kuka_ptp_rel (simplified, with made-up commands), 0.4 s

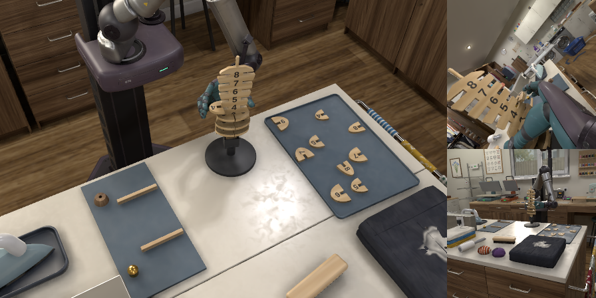R joints -46 46 3 110 100 -100 64, 482 127 1075, 95 -31 1, -31 -95 7, 96, tips 15 -18 120, 21 109 122, 4 110 123, -12 111 119, -28 107 100. Torso joints 713. Base. Camera 1255 -357 1950, -56 34 -75, 51 86 1

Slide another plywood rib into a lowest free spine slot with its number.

PTP_REL {A1 0.31, A2 -0.07, A3 -0.10, A4 0.06, A5 -0.19, A6 0.44, A7 0.35}
SET_thumb({thumb_x 0.0, thumb_y 3.6, thumb_z 2.4})
SET_index({index_x -0.1, index_y -3.2, index_z 2.1})
SET_middle({middle_x 0.0, middle_y -4.6, middle_z 2.6})
SET_ring({ring_x 0.1, ring_y -4.3, ring_z 2.2})
SET_little({little_x 0.0, little_y -3.4, little_z 2.5})
